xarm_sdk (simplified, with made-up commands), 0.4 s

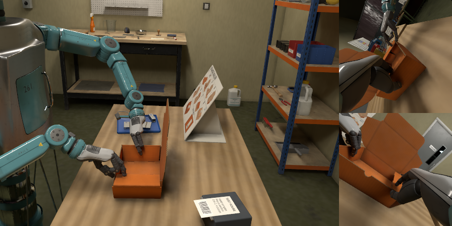R 409 -125 70, 32 9 -94, 95 -3 32, 4, tips 18 47 120, 14 88 126, 6 43 75. L 482 89 46, 27 -22 -94, -6 97 -25, 1, tips 13 -37 124, 16 -61 125, 7 -45 64. Base. Camera 596 -995 657, 0 93 -38, 100 2 4
right.set_servo_cartesian([409.4, -124.7, 69.7, 161.5, -5.8, 89.9])
right.set_gripper_position(31)
right.move_thumb(18.0, 47.4, 120.3)
right.move_index(14.3, 88.3, 125.9)
right.move_middle(6.2, 43.5, 74.6)
left.set_servo_cartesian([482.3, 88.8, 45.6, -165.3, 14.5, -172.8])
left.set_gripper_position(11)
left.move_thumb(12.7, -36.7, 123.8)
left.move_index(15.8, -61.2, 124.7)
left.move_middle(6.8, -44.7, 64.2)
base.move(0.0, 0.0, 0.0)

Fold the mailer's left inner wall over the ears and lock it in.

right.set_servo_cartesian([410.6, -124.7, 67.9, 161.9, -5.8, 89.8])
right.set_gripper_position(7)
right.move_thumb(18.0, 48.3, 119.9)
right.move_index(14.6, 85.1, 126.1)
right.move_middle(6.2, 43.6, 74.8)
left.set_servo_cartesian([482.8, 88.8, 27.8, -172.9, 14.0, -173.0])
left.set_gripper_position(0)
left.move_thumb(16.2, -45.6, 122.2)
left.move_index(16.7, -55.5, 123.4)
left.move_middle(6.8, -45.1, 63.5)
base.move(0.1, -0.1, 0.0)
